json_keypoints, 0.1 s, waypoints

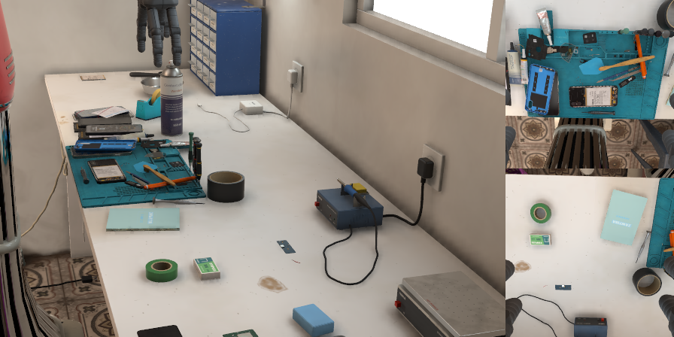R 392 -481 403, 1 -1 -100, -5 100 -1, 124, tips 18 -70 147, 18 70 147, -18 70 147, -18 -70 147. L 464 -38 371, 0 0 -100, 0 -100 0, 126, tips 18 74 147, 18 -74 147, -18 -74 147, -18 74 147. Camera 96 -2028 735, 29 89 -34, 95 -30 3
{"right": {"points": [390.5, -480.5, 523.0, 395.7, -553.1, 403.6, 388.5, -409.4, 402.5], "thumb": [18.4, -70.1, 146.9], "index": [18.4, 69.8, 147.0], "middle": [-18.4, 69.8, 147.0], "ring": [-18.4, -69.8, 147.0]}, "left": {"points": [464.6, -38.3, 490.9, 464.3, -111.4, 370.9, 464.4, 34.7, 370.9], "thumb": [18.4, 74.0, 146.6], "index": [18.4, -74.0, 146.6], "middle": [-18.4, -74.0, 146.6], "ring": [-18.4, 74.1, 146.5]}}

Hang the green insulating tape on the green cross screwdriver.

{"right": {"points": [349.4, -521.4, 452.6, 373.8, -578.9, 335.0, 338.1, -469.4, 330.6], "thumb": [18.4, -56.6, 146.9], "index": [18.4, 52.4, 147.0], "middle": [-18.4, 52.4, 147.0], "ring": [-18.4, -52.4, 147.1]}, "left": {"points": [424.1, -29.6, 491.2, 424.0, -102.6, 371.2, 424.0, 43.5, 371.2]}}
